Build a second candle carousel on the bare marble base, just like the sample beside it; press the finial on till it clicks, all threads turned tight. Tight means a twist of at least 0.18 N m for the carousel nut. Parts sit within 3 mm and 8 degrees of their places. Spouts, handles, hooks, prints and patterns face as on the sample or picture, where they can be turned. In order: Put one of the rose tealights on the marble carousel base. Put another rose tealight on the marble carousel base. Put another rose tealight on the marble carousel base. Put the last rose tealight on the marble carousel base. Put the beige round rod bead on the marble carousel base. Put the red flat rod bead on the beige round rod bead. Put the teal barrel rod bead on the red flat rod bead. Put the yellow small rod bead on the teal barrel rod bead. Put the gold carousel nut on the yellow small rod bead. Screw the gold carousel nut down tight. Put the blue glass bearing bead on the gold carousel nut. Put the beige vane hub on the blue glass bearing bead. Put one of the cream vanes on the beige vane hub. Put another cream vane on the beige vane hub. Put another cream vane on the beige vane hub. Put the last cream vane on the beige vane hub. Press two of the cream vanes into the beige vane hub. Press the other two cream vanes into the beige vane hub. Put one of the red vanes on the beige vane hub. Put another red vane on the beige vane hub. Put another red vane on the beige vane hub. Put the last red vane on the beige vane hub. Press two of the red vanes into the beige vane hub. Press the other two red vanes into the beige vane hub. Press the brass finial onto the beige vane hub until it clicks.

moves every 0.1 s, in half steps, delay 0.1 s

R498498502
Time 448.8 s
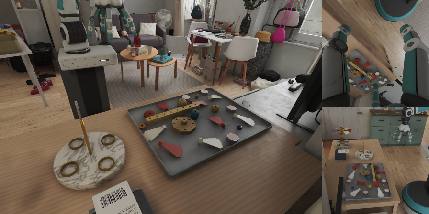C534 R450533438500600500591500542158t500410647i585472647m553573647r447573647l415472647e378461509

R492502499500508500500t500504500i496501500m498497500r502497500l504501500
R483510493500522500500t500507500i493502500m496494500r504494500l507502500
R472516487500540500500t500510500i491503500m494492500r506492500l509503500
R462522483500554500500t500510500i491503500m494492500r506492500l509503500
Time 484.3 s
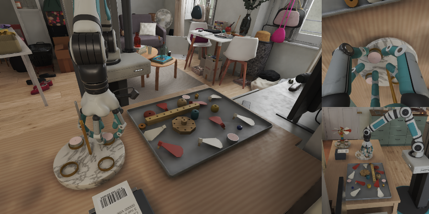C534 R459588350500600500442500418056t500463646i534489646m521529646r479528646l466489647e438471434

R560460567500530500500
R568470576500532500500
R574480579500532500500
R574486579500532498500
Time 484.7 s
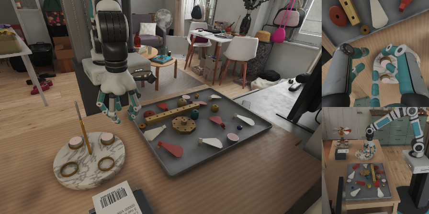C534 R471580364500600500426499433055t500464646i534489646m521529646r479528646l466489647e439466446

R573490581502532498500
R573492581502532498500
R574494579500532498500
R574498579500532498500
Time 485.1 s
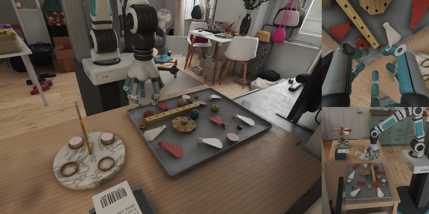C534 R488577382500600500412500453055t500464646i534489646m521529646r479528646l466489647e440463456

R571500581502532500500
R571502581502532500500
R574506579500532498500
R574510579500532498500
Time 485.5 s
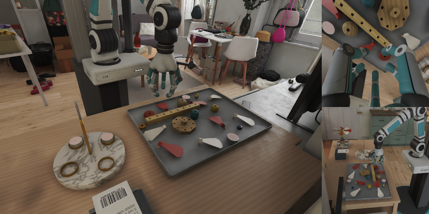C534 R505577400499600500403499476055t500464646i534489646m521529646r479528646l466489647e442463460

R572514579500532498500
R568522576500532498500
R565530572502532498500
R553538560502528498500
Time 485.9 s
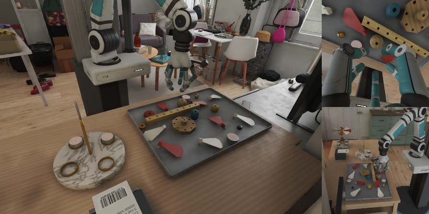C534 R521581417499600499400499500055t500464646i534489646m521529646r479528646l466489647e448464462

R532542538500522498500
R515532519500514498500
R503514505
hold
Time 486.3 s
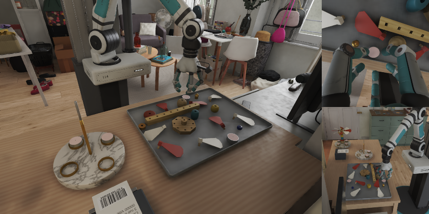C534 R530590427499600500401499517055t500464646i534489646m521529646r479528646l466489647e456466460

hold
R498498502
Rt500497501i499500501m494493501r495508501l501500500
Rr495508501
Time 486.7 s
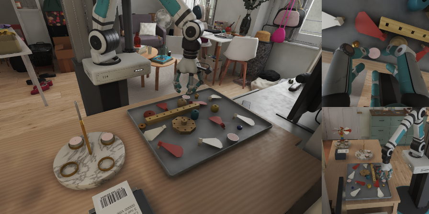C534 R530590427500600500401500517055t500464646i534489646m521529646r479528646l466489647e456466460

Ri499500500r496506500
Rt500499500
hold
Rr499501500
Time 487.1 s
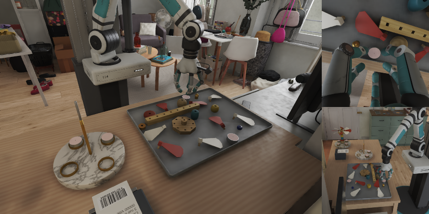C534 R530590427500600500401500517057t500461647i533489647m515522647r474536647l467489647e456466460

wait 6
R496498499
hold
hold
hold
R498514500
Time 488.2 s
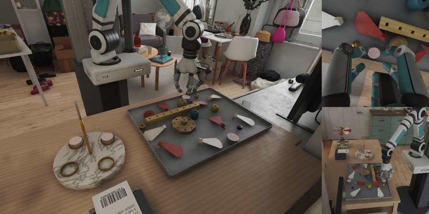C534 R530590427500600500401500517058t500461647i533489647m515522647r474536647l467489647e456466460

R496530501
R496532501
R498526500
R498524500
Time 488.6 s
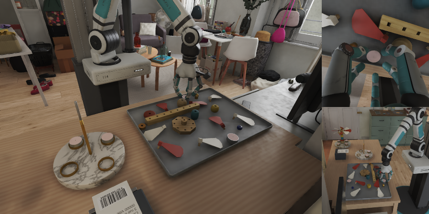C534 R530596427500600500401500517058t500461647i533489647m515522647r474536647l467489647e458467459

R498522502
R498514502
hold
Rl498501500
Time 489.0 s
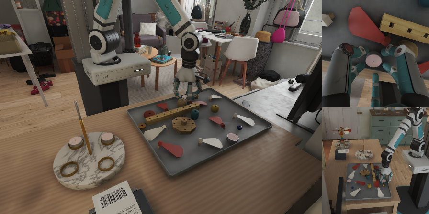C534 R530600427500600500401500517058t500461647i533489647m515522647r474536647l468489646e461469458

Rl497502501
Ri491503501
Rl507505502
Ri492503500l507505501
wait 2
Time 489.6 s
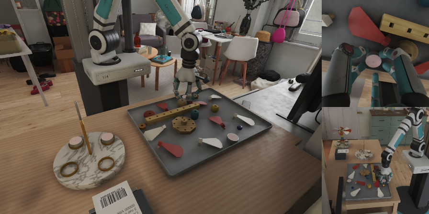C534 R530600427500600500401500517058t500461647i525492648m515522647r474536647l472492648e461469458

Ri497501499l503502500
Ri496501498l504502500
Ri494500497l504503500
Ri493500497
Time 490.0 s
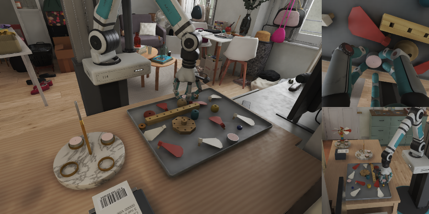C534 R530600427500600500401500517058t500461647i525493647m515522647r474536647l474494649e461469458

Ri493500497
hold
hold
R496480499
